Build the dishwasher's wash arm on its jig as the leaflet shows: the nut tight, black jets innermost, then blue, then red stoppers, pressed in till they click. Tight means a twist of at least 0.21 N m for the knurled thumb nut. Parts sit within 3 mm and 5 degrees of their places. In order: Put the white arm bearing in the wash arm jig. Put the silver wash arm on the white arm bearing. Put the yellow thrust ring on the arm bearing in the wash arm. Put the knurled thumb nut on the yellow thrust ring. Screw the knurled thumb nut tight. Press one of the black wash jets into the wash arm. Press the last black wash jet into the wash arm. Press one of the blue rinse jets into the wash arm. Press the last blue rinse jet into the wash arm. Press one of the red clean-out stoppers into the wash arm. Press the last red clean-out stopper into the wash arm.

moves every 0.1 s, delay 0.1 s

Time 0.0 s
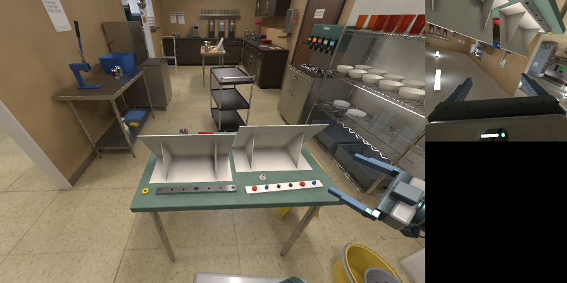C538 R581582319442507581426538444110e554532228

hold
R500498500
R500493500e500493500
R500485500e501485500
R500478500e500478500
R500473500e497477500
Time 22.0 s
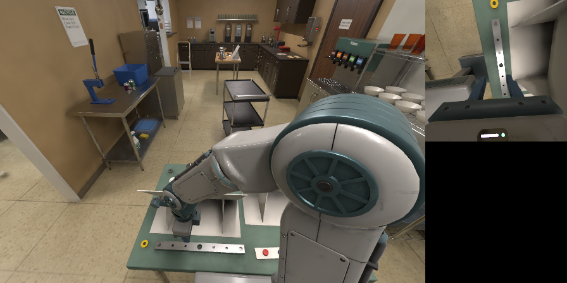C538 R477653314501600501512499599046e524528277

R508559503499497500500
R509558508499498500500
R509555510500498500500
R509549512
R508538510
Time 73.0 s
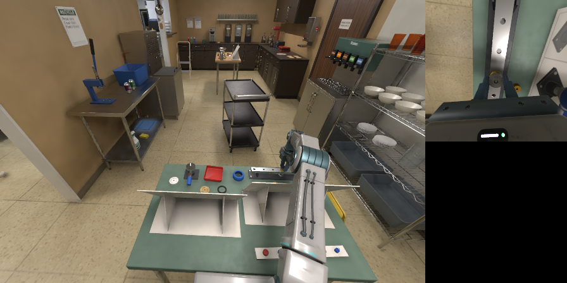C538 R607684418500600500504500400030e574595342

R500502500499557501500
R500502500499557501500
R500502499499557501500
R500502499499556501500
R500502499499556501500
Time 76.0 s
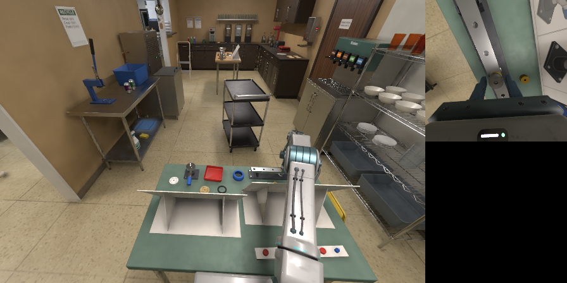C538 R607685418501600500479500402042e568596344

R500500500501442500500
R499499500501442500500
R500500500501442499500
R500500500500442499500
R500500500500442499500
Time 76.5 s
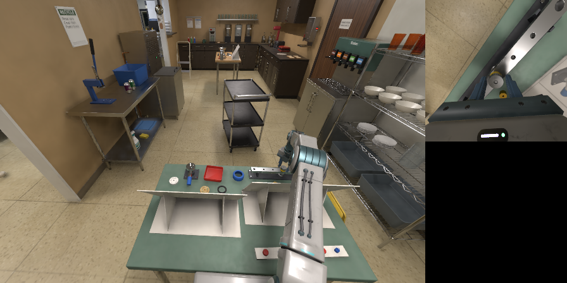C538 R607685418500600500572500430042e573595342

R500499500500442500500
R500500500501442500500
R500500500501442500500
R499500500501442499500
R500499500501442499500
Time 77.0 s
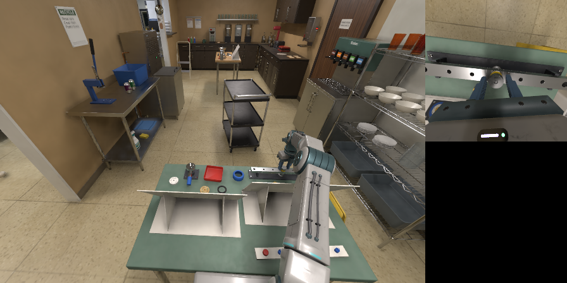C538 R607685418500600500597500524042e577596340

R500499500501442499500
R500500500500442499500
R500500500500442499500
R500500500500442500500
R500499500501442500500
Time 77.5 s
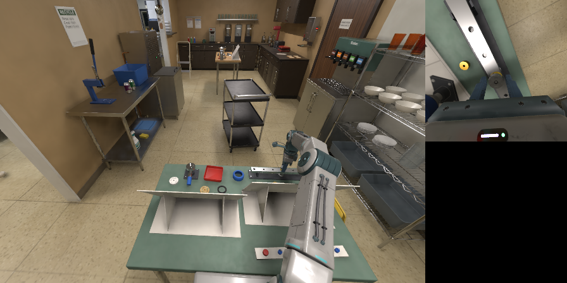C538 R607685418500600500531500595042e580597339

R500500500501442500500
R500500500501442499500
R500500499501442499500
R500500499501446499500
R500500500500457500500
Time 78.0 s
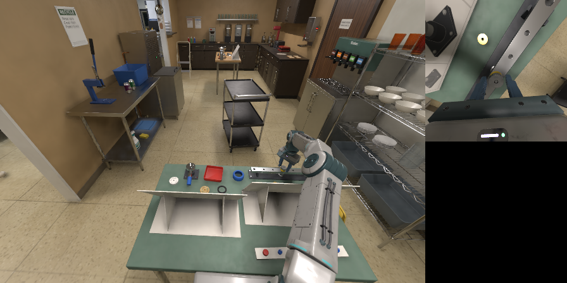C538 R607685417500600500436500577042e584599337

R500500500500470500500
R500500501500483500500
R500499500500491500500
hold
hold
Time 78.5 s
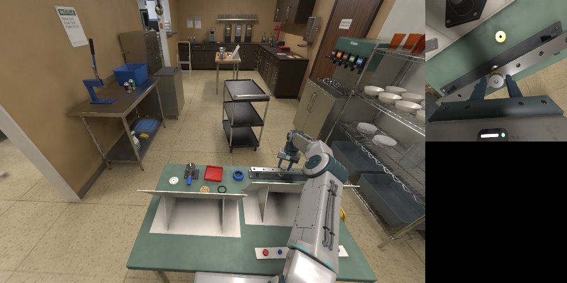C538 R607684418500600500411500546042e585600337

R500500500500500500460
R500500500500500500460
R500500500500500500462
hold
hold
R500501499500510500500
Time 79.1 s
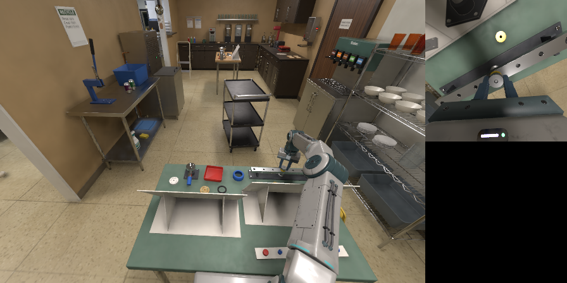C538 R607684418500600500411500546030e585600336

R500501499500523500500
R500501499500538500500
R500501500500548500500e498498501
R500501500499555501500
R499501500499557501500
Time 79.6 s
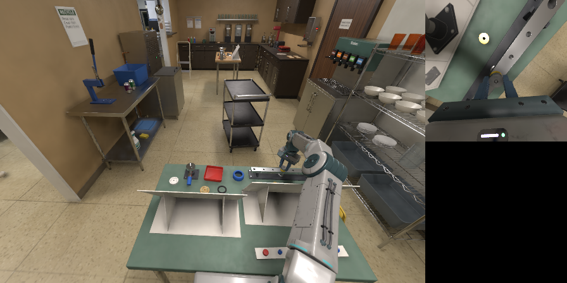C538 R607684418501600500449500586030e584599337

R500501500499557501500
R499501500499557501500
R500501500499557501500
R500501500499557500500
R500501500499557500500
